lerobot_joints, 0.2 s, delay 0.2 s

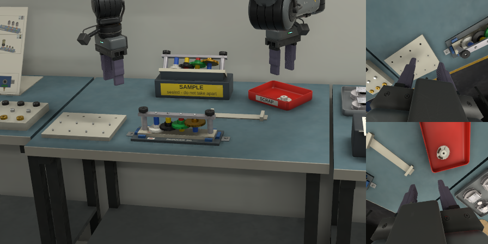R joints 10 4 15 80 -84 -88 16, 431 -281 140, 1 1 -100, 78 -62 0, 50. L joints 35 42 -78 108 -73 -45 103, 283 176 146, 0 0 -100, -68 -74 0, 50. Torso joints 685. Base. Camera -1250 -390 693, 89 22 -39, 22 -98 -4
{"right_j1.pos": 9.8, "right_j2.pos": 3.9, "right_j3.pos": 15.4, "right_j4.pos": 79.7, "right_j5.pos": -83.5, "right_j6.pos": -88.4, "right_j7.pos": 16.3, "right_grip.pos": 53, "left_j1.pos": 35.3, "left_j2.pos": 41.9, "left_j3.pos": -78.2, "left_j4.pos": 108.4, "left_j5.pos": -73.5, "left_j6.pos": -45.1, "left_j7.pos": 102.7, "left_grip.pos": 53, "t1.pos": 685.2, "forward.pos": 0.0, "left.pos": 0.0, "turn_left.pos": 0.0}

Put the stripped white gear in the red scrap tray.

{"right_j1.pos": 8.9, "right_j2.pos": 1.0, "right_j3.pos": 19.1, "right_j4.pos": 81.7, "right_j5.pos": -84.0, "right_j6.pos": -91.8, "right_j7.pos": 13.5, "right_grip.pos": 53, "left_j1.pos": 35.3, "left_j2.pos": 41.9, "left_j3.pos": -78.1, "left_j4.pos": 108.6, "left_j5.pos": -73.6, "left_j6.pos": -45.1, "left_j7.pos": 102.8, "left_grip.pos": 53, "t1.pos": 684.3, "forward.pos": -0.1, "left.pos": 0.0, "turn_left.pos": 0.0}
